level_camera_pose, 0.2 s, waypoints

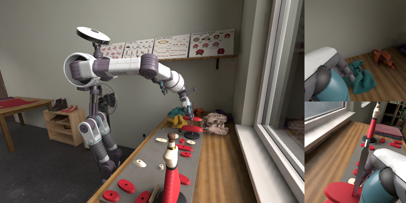R 293 397 1027, 35 92 -16, -41 -1 -91, 29, tips 22 24 153, 22 90 155, 9 56 79. L 121 255 1353, 36 92 -14, -37 0 -93, 43, tips 22 -14 153, 22 -101 155, 9 -54 93. Base. Camera 1378, -1 25 97, 100 4 0
R573599507535592484459499409029t500500500i500500500m500500500 L530564588536592486463500407043t500500500i500500500m500500500 B500500500

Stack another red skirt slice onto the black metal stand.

R573609507535592484460500409014t501519497i502483497
